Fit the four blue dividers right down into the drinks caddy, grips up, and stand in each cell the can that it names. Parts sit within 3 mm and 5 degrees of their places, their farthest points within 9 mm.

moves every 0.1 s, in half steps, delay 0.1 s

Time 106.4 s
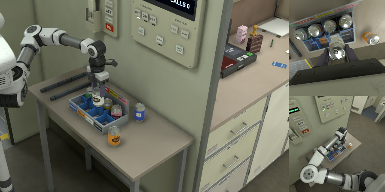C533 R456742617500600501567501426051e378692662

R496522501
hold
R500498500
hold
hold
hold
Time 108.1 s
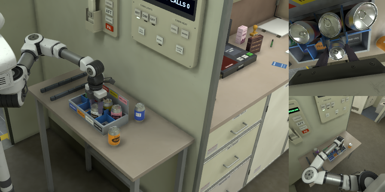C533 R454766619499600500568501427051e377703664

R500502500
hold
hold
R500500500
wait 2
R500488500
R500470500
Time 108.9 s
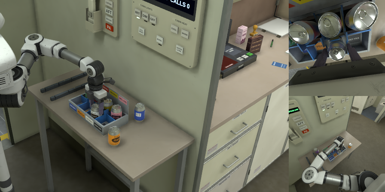C533 R454766618499600500568501427061e377704664

R500446498
R503430492500500500511
R518432472
R532448448
R545470426
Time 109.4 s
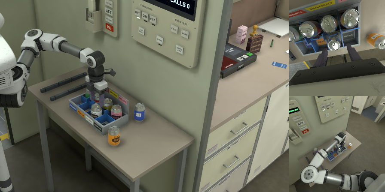C533 R456752615499600500568501427061e378697663

R553488415
R556496409
R558500409
R558500409
R553506413500500498500
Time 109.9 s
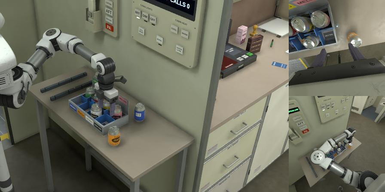C533 R470749592499600500568501427072e403692656

R545524428
R534544446
R518546470
R508536489
R500518498
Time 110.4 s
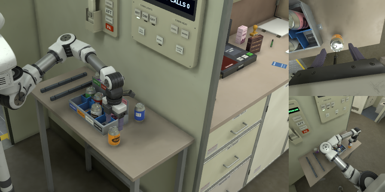C533 R479757578499600501568501427072e420693647

hold
hold
R500500502
hold
R500500500
hold
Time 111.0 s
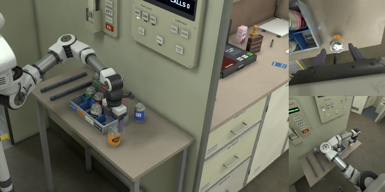C533 R478759578500600501568501427072e421694647

hold
R500508500
R500518500
R500530500
R500536502
R498532502
R498524500500500500470
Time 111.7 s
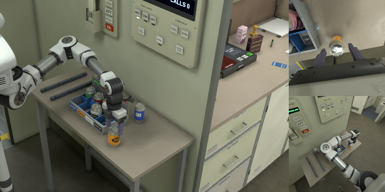C533 R478764578500600501568501427072e421697647

R500514500
hold
R500502500
hold
hold
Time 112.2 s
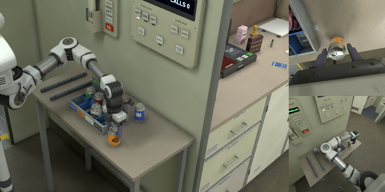C533 R478767578500600501568501427056e422699647

hold
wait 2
R500484500
R500464502
R495436509
R487416518
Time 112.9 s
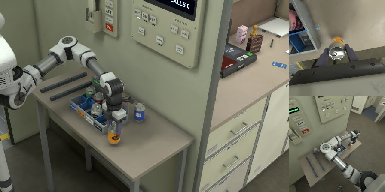C533 R478763578500600500568501427052e421697647

R474410537
R462420555
R449440571
R441456584
R434468592
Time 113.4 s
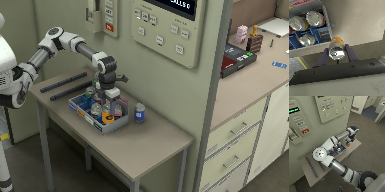C533 R469743591500600500568500427052e407689653

R432474595
R434478595
R434478595
R434482595
R436492592e398518505
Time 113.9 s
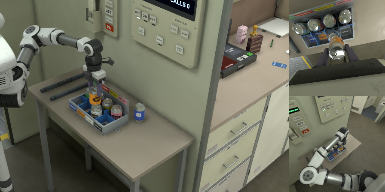C533 R452737616500600500568500427052e378691661

R447522575
R462550555
R480556529
R492544513
R500522502
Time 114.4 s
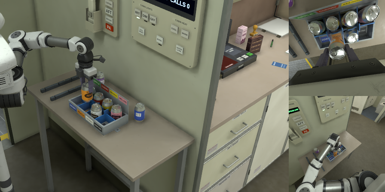C533 R442745631500600500568500427052e359700663

hold
hold
R500500500
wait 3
R500510500
R500522500
R500542500
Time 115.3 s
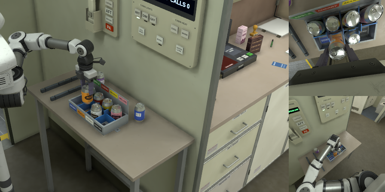C533 R442748631500600500568500427052e359701663

R500554500
R498562502502500502500
R500560502
R500548500500500500500
R500532498500500500510
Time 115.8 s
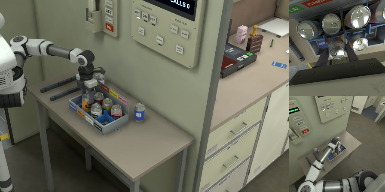C533 R442762631499600501568502427052e359708664

R500518500500500500505
R500506500
hold
R500504500
hold
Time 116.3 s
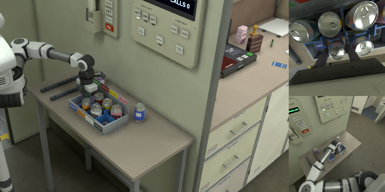C533 R442766631499600501568501427057e359710665

hold
hold
hold
R500486500
R500470500
R500446500
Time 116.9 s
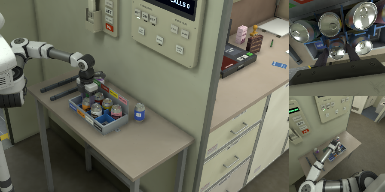C533 R442765631499600501568501427057e359710665

R506428499500500500515
R527420498
R551428495
R576454493
R596478492
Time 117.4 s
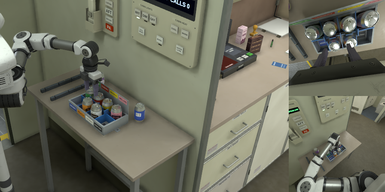C533 R449747630499600501568501427068e365701664

R606492491
R609496489500500498500
R609498489
R608500491
R608500491
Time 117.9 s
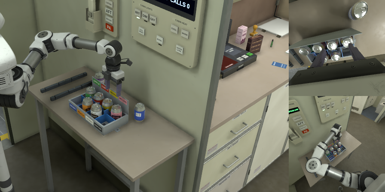C533 R476745628499600500568501427072e391697661

R608502491
R602510493
R594524493
R571546496
R549562497
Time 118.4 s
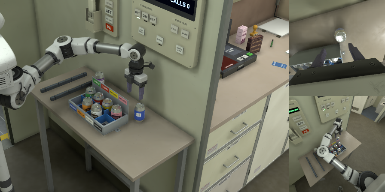C533 R502748625499600500568501427072e415699652

R524558499
R508542501
R502520502
hold
R500500500
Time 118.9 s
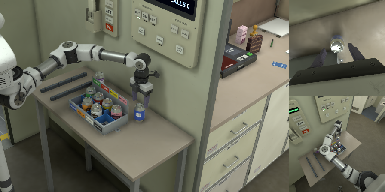C533 R507759625499600501568501427072e421704649

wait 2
R500508500
R500518498
R500530498
R500538498
R500534500
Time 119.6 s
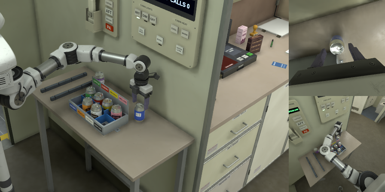C533 R507762625499600501568501427072e421706650

R500524500500500500470
R500514500
hold
hold
hold
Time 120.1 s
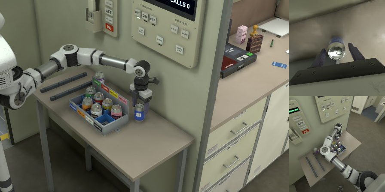C533 R507768625499600501568501427071e421709650

hold
hold
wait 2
R500486500
R500468502500502500500
R498440502500506500500
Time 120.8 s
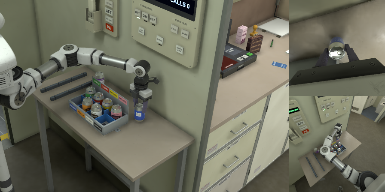C533 R507766625499600501568501427052e421708650

R494418501500510500500
R488406502500512500500
R479404503500512500500
R471406506500512500500
R463408507500514500500
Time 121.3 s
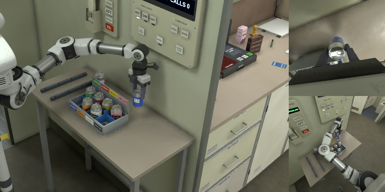C533 R504745625499600501561501421052e418699650

R452414511500514500500
R441420514500514500500
R429430518500512500500
R418440521500514502500
R408452521500514502500
